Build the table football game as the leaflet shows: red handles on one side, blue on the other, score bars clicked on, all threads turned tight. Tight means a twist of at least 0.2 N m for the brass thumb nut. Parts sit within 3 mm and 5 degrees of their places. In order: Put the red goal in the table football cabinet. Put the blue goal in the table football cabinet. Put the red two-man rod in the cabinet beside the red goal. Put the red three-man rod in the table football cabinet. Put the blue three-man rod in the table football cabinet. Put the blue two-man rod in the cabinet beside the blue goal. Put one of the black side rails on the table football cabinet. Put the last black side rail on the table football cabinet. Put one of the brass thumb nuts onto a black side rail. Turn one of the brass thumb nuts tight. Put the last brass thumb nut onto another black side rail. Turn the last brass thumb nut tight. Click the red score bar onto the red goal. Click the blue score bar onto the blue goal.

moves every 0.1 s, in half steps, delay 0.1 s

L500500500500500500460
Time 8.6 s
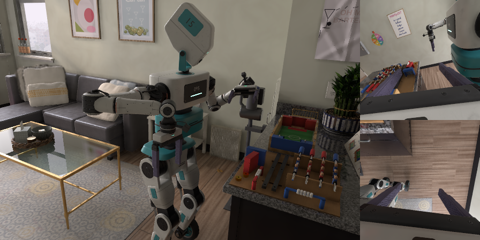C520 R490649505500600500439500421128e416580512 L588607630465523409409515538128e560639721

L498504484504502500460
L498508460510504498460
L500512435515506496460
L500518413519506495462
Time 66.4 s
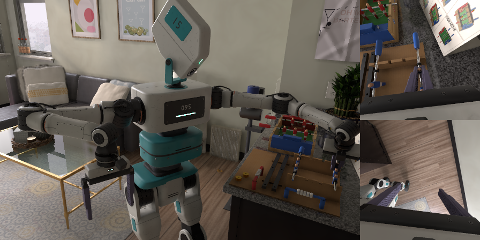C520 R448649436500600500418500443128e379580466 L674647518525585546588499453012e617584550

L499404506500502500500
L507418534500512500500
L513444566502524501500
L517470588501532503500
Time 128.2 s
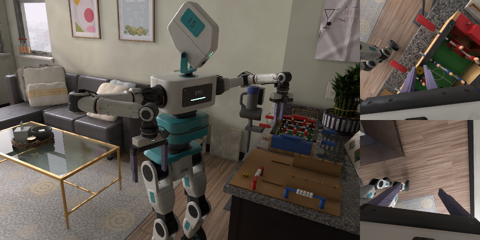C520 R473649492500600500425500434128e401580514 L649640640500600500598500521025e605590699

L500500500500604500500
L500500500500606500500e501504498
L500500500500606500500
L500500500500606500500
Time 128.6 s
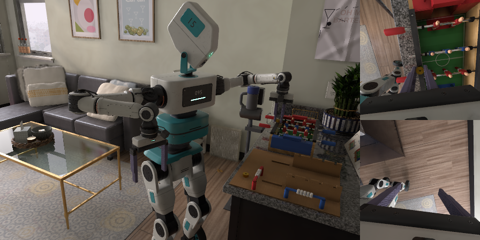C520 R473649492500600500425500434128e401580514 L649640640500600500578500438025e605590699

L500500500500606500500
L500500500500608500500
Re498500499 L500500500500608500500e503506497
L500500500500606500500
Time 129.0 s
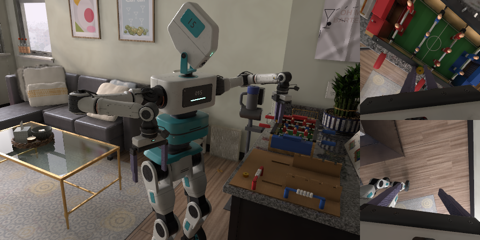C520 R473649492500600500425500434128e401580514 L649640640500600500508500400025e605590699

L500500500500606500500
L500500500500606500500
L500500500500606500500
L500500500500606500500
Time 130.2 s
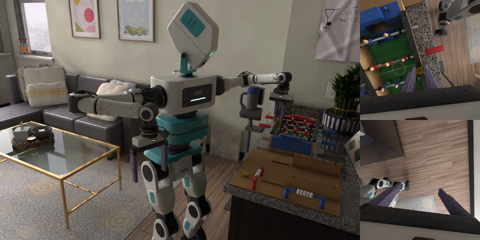C520 R473649492500600500425500434128e401581513 L649640640500600500432500573025e605590698

L500500500500606500500
L500500500500606500500
L500500500500606500500e498504499
L500500500500606500500
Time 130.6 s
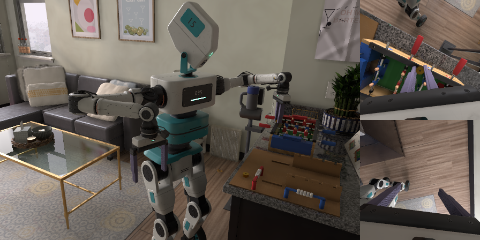C520 R473649492500600500425500434128e401581514 L649640640500600500507500600025e605590698

L500500500500606500500
L500500500500582500500
L500500500500540500500
hold
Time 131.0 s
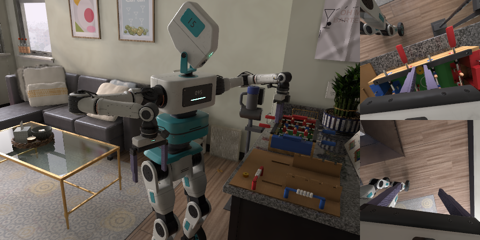C520 R473649492500600500425500434128e401581514 L649640640500600500568500574025e605590699

hold
L500500500500498500510
hold
L500500500500500500500
hold
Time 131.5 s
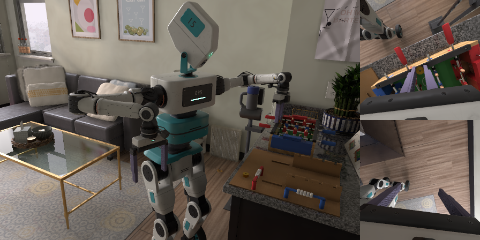C520 R473649492500600500425500434128e401581514 L649640640500600500568500573025e605590699

hold
hold
L500500500500492500500
L500500500500454500500
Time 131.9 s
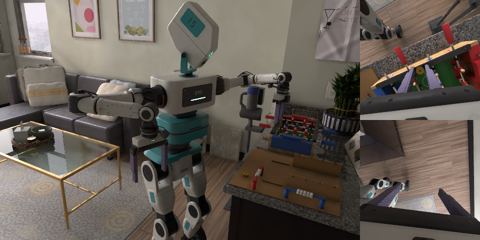C520 R473649492500600500425500434128e401581514 L649640640500600500569500573035e605590699

L500500500500414500500e498506499
L500500500500398500500
L501500498500394500500
L500500500500392500500
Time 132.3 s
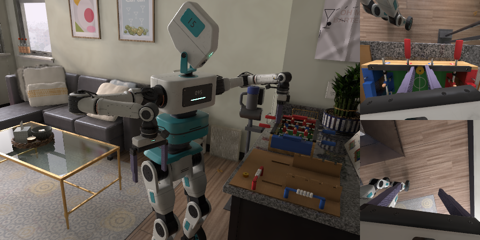C520 R473649492500600500425500434128e401581514 L649640640500600500510500599035e605590698

L500500500500394500500
L500500500500394500500e497504501
L500500500500394500500
L500500500500394500500
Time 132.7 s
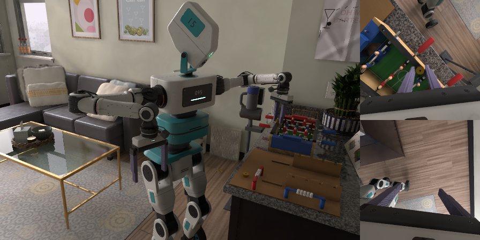C520 R473649492500600500425500434128e401581514 L649640640500600500434500575035e605590698

L498500499500394500500
L500500500498394499500
L500500500498394499500e498504499
Re499492502 L500500500500392500500
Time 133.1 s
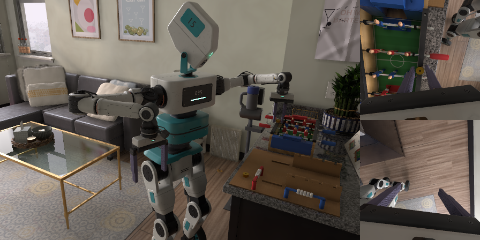C520 R473649492500600500425500434128e401581514 L649640640500600500401500513035e605589699

L500500500500392500500
L500500500500394500500
L500500500500394500500e498504499
L500500500500394500500
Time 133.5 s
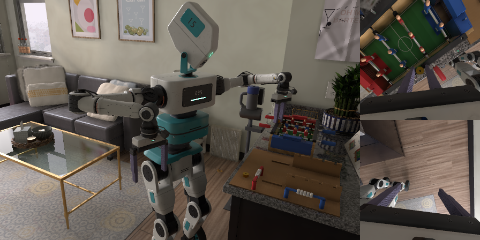C520 R473649492500600500425500434128e401580514 L649640640500600500430500429035e605590699

L500500500500394500500
L500500500502394501500
L500498500500394500500
L500500500500394500500e498504499
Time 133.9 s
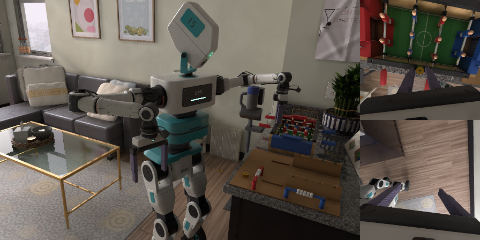C520 R473649492500600500425500434128e401580514 L649640640500600500494500400035e605589698

L500500500500394500500
L500500500500394500500
L500500500500394500500
L500500500500392500500e501502498
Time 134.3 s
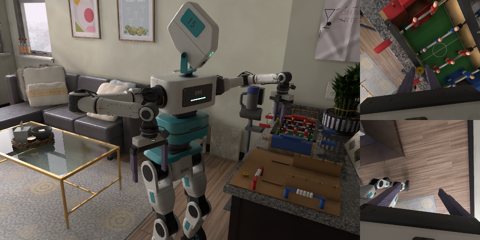C520 R473649492500600500425500434128e401580514 L649640640500600500576500435035e605589699

L500500500500392500500
L500500500502394501500
L500500500502402501500
L500500500500440500500
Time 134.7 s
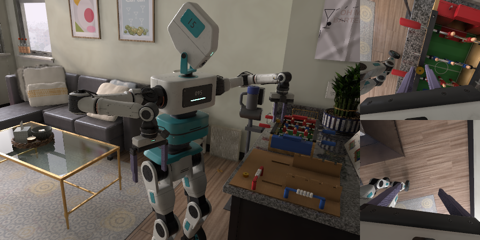C520 R473649492500600500425500434128e401580514 L649640640500600500600500502035e605589699

L500500500500480500500
hold
L500500500500500500465
hold
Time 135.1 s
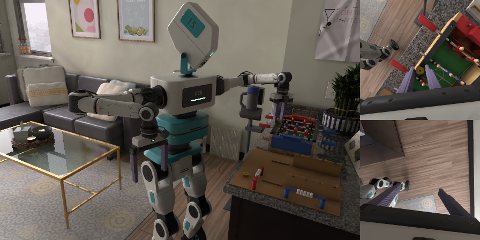C520 R473649492500600500425500434128e401580514 L649640640500600500596500529035e605589698

hold
hold
L500500500500508500500
Re501500498 L500500500500546500500e500506500
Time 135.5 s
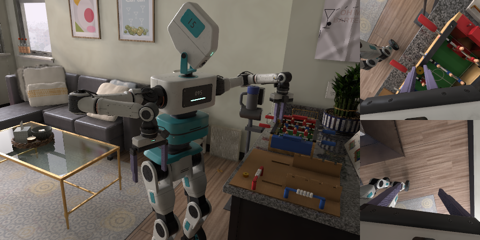C520 R473649492500600500425500434128e401580514 L649640640500600500596500529025e605589698

L500500500500586500500
L500500500500604500500
L500500500500606500500
L500500500500606500500
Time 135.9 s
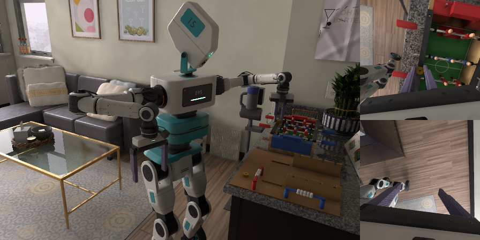C520 R473649492500600500425500434128e401580514 L649640640500600500594500465025e605589699

L500500500500606500500e499506497
L500500500500606500500
L500500500500608500500
L500500500500608500500
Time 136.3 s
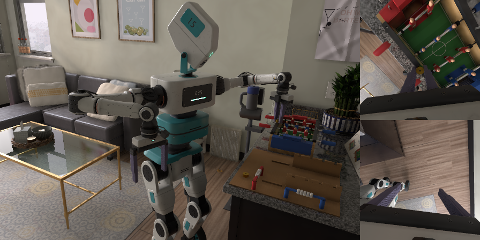C520 R473649492500600500425500434128e401580514 L649640640500600500538500407025e605590699

L500500500500606500500
L500500500500606500500
L500500500502606501500e502504496
L500500500502606501500
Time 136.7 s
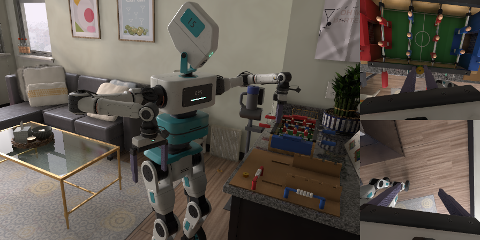C520 R473649492500600500425500434128e401580514 L649640640500600500458500409025e605590699

L500500500500606500500
L500500500500606500500
L500500500500608500500
Re498500499 L500500500500608500500e503506499
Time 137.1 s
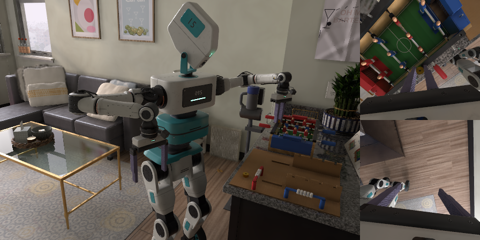C520 R473649492500600500425500434128e401581514 L649640640500600500409500459025e605589699

L500500500500606500500
L500500500500606500500
L500500500500606500500
L500500500500606500500
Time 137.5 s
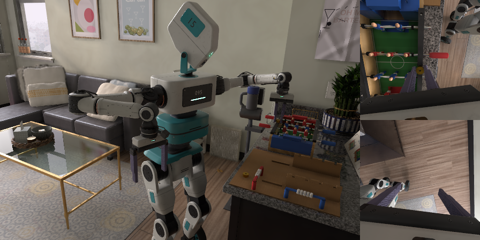C520 R473649492500600500425500434128e401581514 L649640640500600500413500549025e605590699

L500500500500606500500e502502496
L500500500500606500500
L500500500500608500500
L500500500500608500500
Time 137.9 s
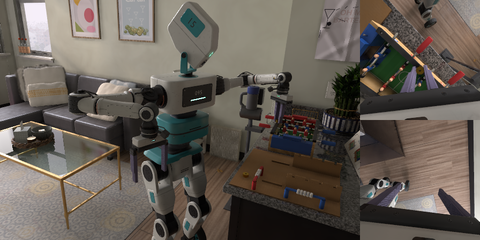C520 R473649492500600500425500434128e401581514 L649640640500600500466500594025e605590699

L500500500500606500500e498504499
L500500500500606500500
L500500500500600500500
L500500500500560500500
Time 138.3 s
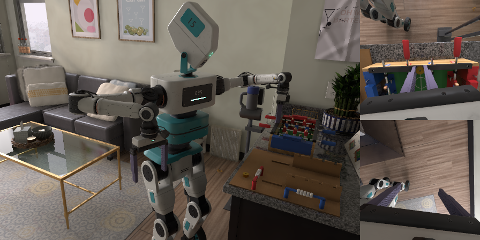C520 R473649492500600500425500434128e401581514 L649640640500600500554500584025e605590698

L500500500500520500500
hold
hold
L500500500500500500510
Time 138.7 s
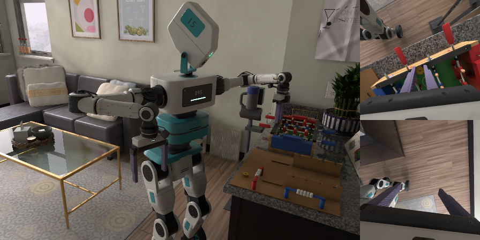C520 R473649492500600500425500434128e401581514 L649640640500600500568500573025e605590699

hold
hold
hold
L500500500500492500500
